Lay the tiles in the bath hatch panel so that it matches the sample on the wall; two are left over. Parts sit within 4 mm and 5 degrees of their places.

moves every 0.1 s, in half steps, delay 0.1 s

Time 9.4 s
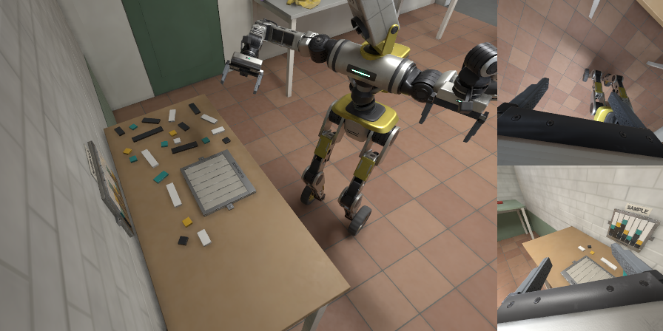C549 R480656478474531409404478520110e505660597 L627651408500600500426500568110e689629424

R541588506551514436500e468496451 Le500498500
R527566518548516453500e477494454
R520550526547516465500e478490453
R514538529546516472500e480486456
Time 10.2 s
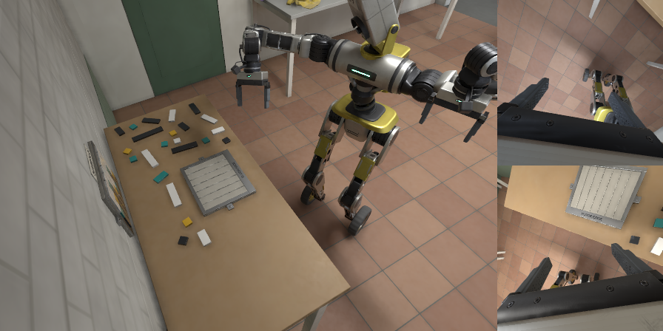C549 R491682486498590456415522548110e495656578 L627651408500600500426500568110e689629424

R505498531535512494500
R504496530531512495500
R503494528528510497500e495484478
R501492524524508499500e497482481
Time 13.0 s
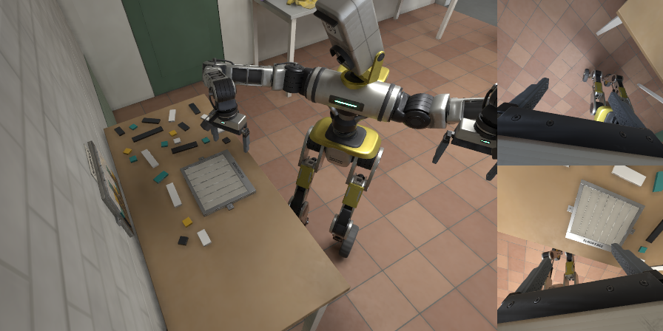C549 R470679431500600499414500552110e456650497 L620650370500600500414500552110e679629400

B558498448
B558497447
B553497451
B544498459
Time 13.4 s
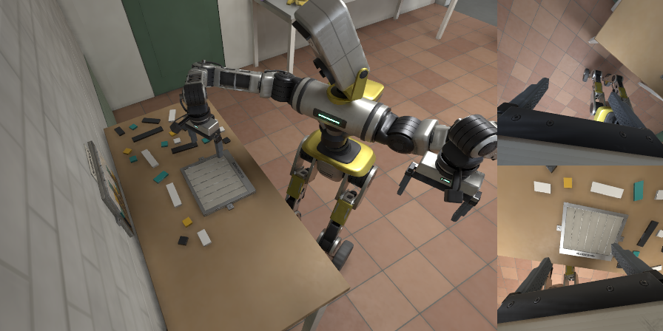C549 R452679429500600500422500563110e447650496 L592651347500600500422500563110e652629367

B532499470
B516500484
R504498500
L506498504
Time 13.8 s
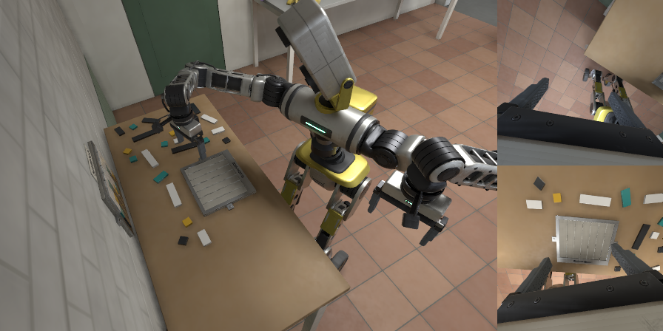C549 R439680429500600500429500570110e441650497 L570651335501600500428500570110e633629349

hold
R497502499
hold
hold
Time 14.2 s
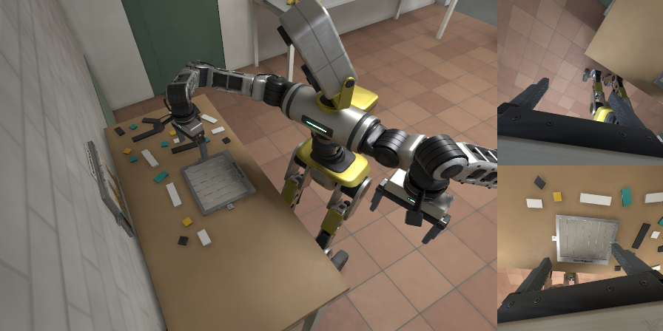C549 R440679429500600500428500570110e441650497 L572651336500600500428500570110e634629350

R500502500500498500460
R491512500500492500460
R481528498500480500460
R465556497500460500476
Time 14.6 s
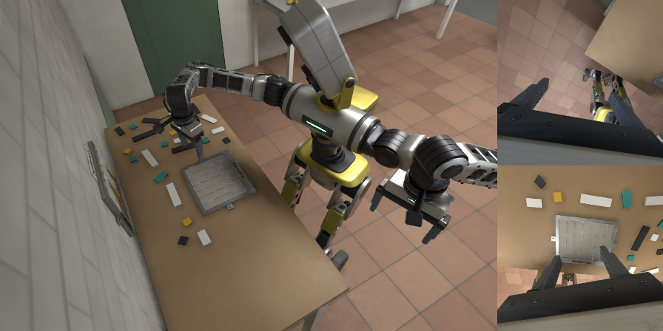C549 R439680429500600500427500568070e441651497 L572651335500600500428500570110e634629349

R448580495500444500500
R437598496500432500500
R430604495498426501500
R429608493499422503500
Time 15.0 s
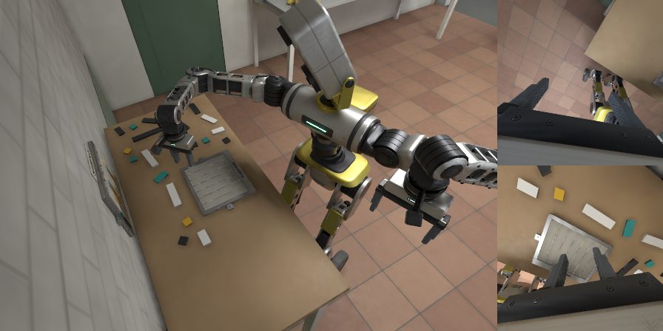C549 R427699428501600500404501529046e441657498 L572651335500600500428500570110e634629349

R429610493499422503500e495528482
R434614493499426503500e497528481
R440610497498434501500e496530475
R458580497498452501500
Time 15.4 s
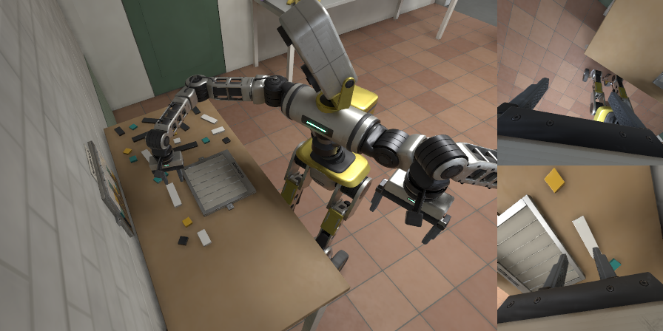C549 R412723427500600500403500474046e440664495 L572651335500600500428500570110e634629349

R473544496499472503500
R487516497499486503500
hold
R500500500
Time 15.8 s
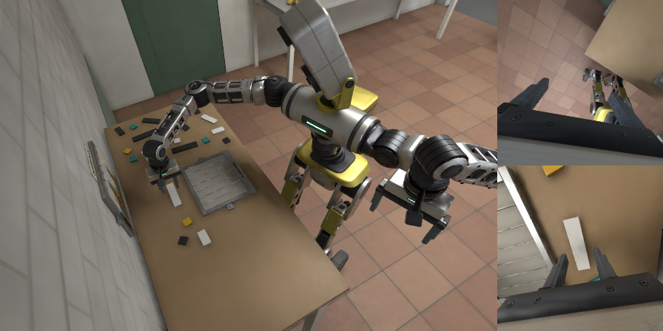C549 R407732427500600500410500456046e439667491 L572651335500600500428500570110e634629349

hold
R502504499
R505518497
R509536495
R507540496
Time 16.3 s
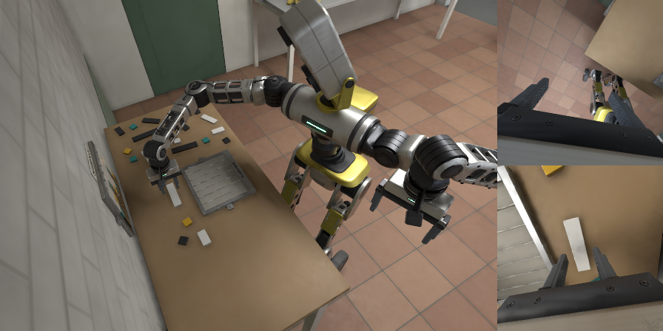C549 R408733427500600500410500456046e440668491 L572651336500600500428500570110e634629349

R504532498
R500520500
R500510500500500500477
hold
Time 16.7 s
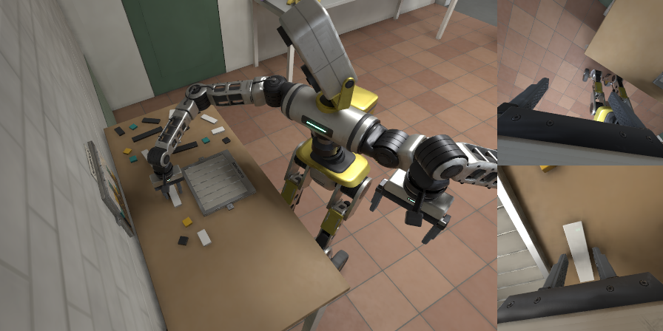C549 R409740426500600500410500456046e440671490 L572651335500600500428500570110e634629349

hold
hold
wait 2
R500488500500500500490
R501474502500502500500
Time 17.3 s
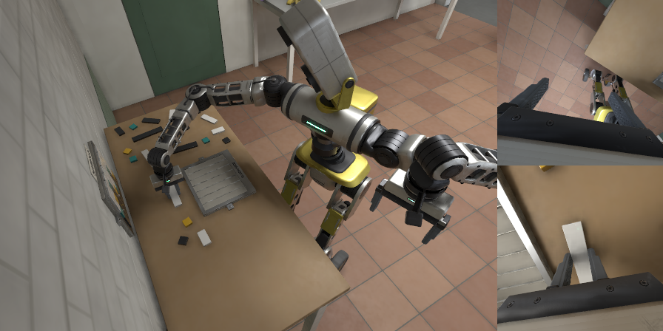C549 R409740426500600500410500456029e440671490 L572651335500600500428500570110e634629349

R504458504500510500500
R513450509500520500500
R527458518502540499500
R539474528502558499500
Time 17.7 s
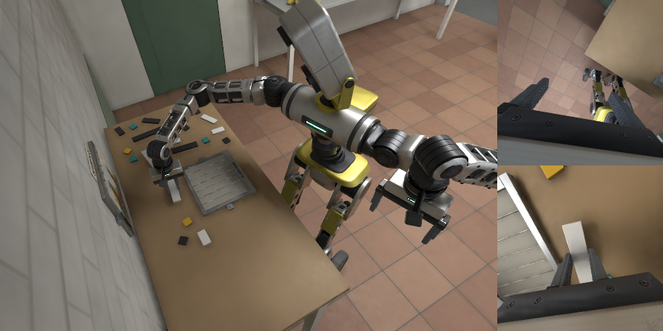C549 R411731428500600500406499466029e440668493 L572651335500600500428500570110e634629349

R547486530500570500500
R550494533499576498500e511490544
R553498534499578498500e513490543
R554500536501580497500e514496542
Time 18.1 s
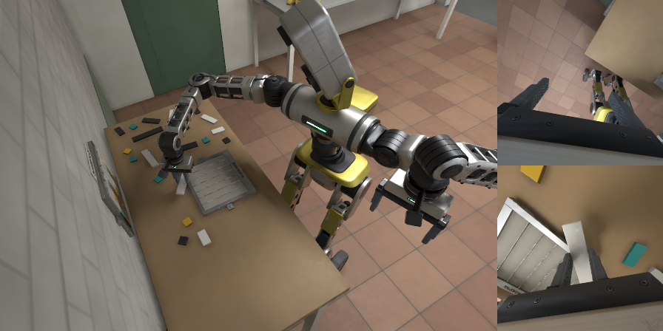C549 R421729434500600500402500518029e442666502 L572651336500600500428500570110e634629349

R554504536501580497500e515498539
R551508535500578500500e517496543
R550514533500574500500e517498538
R544518529499566498500e515500530
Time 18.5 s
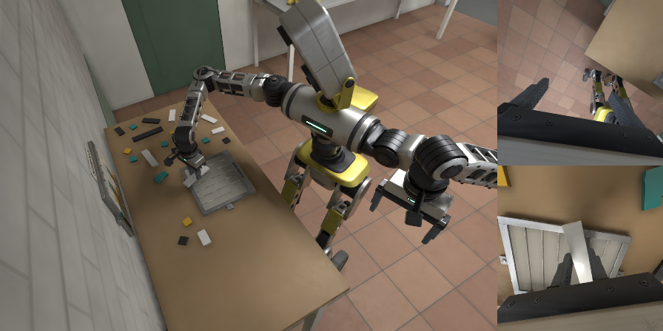C549 R432730442499600500428500569029e445665511 L572651335500600500428500570110e634629349

R530518520501548497500
R520516512502530499500
R510510506500514500500
hold
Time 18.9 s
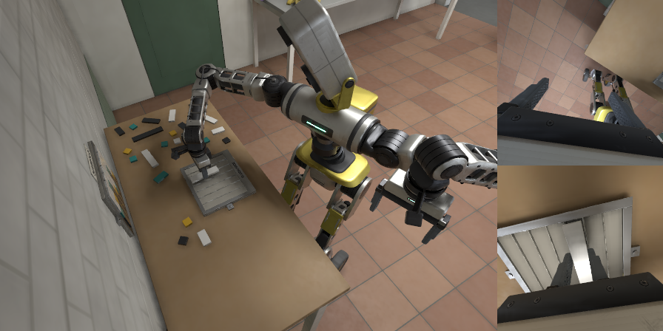C549 R439734446500600500453500588029e448665516 L572651335500600500428500570110e634629349

hold
hold
R498510501
R498520501
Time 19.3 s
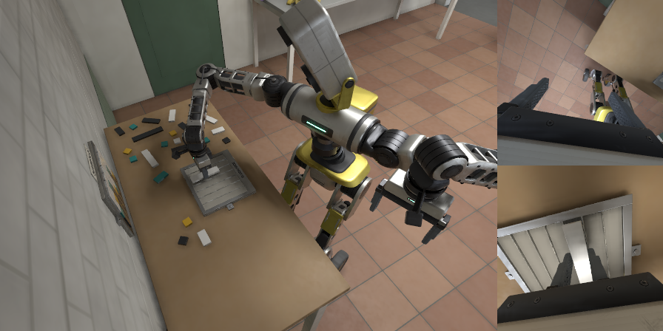C549 R439734446500600500454500589029e448665516 L572651335500600500428500570110e634629349

R500522500
R500516500
hold
R500502500
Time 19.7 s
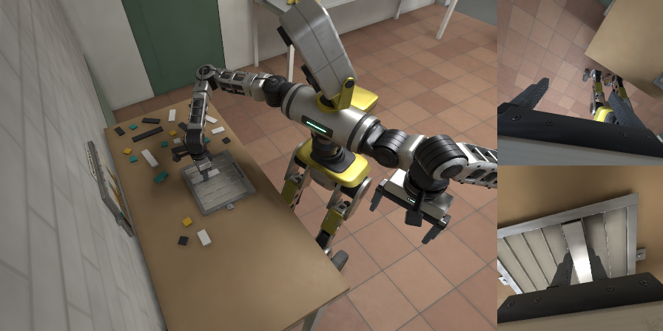C549 R438738446500600500454500589029e448666516 L572651335500600500428500570110e634629349

hold
hold
R500502500502500499510
R500502500502500499509
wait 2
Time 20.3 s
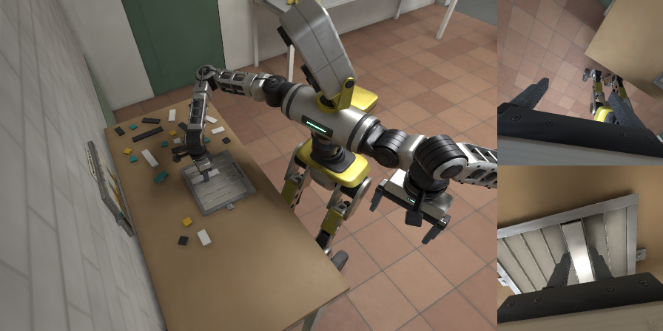C549 R438738446500600501454499589038e447666515 L571651335500600500428500570110e634629349

R500492500
R500482500
R496470506498502501508
R490464521500508500500
R480466548500520500500
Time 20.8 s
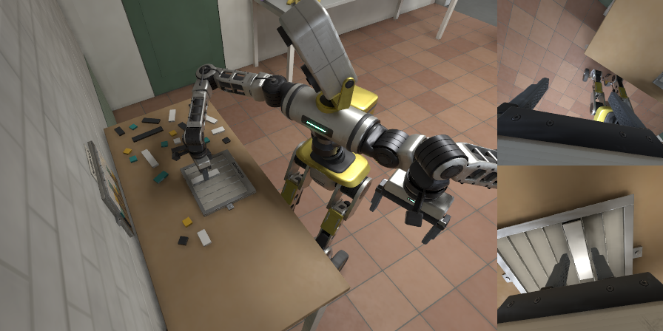C549 R438735447500600500454500589046e448666517 L572651335500600500428500570110e634629349

R465476578500534500500
R455486601500544500500
R449494616500548500500
R447498621500550500500
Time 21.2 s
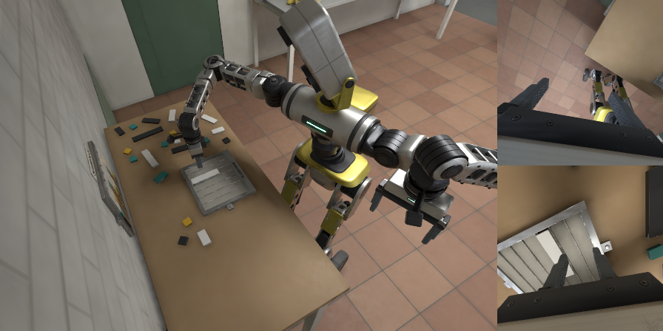C549 R431729462500600500475500597046e456662529 L572651336500600500428500570110e634629349

R446500624500552500500
R444500625502554499500
R446500624502552499500e538496530
R446502624500552500500
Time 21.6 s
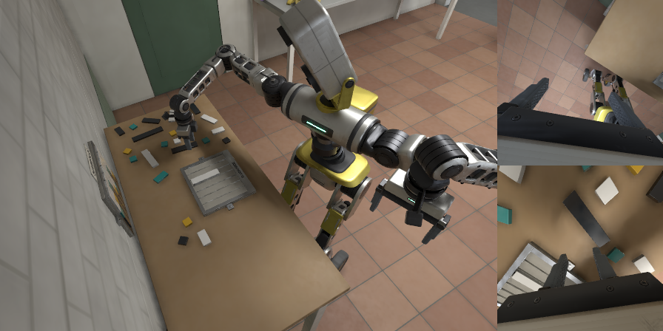C549 R420729488500600500514500599046e468657539 L572651336500600500428500570110e634629349

R446504624500552500500
R449506620503550501500
R450510610501546502500
R460512590501538502500
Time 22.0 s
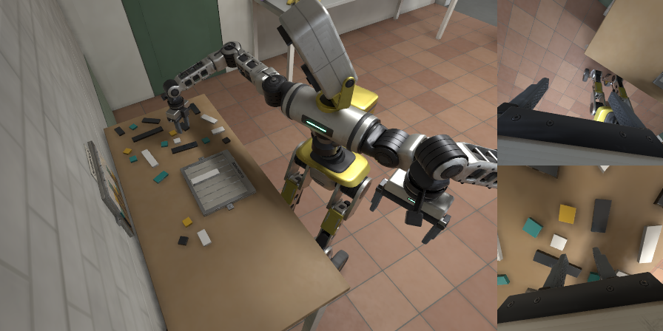C549 R408730515501600500550500586046e472657543 L572651336500600500428500570110e634629349

R473510558501526502500
R485506528501512502500
R495504512502504499500
R499502503
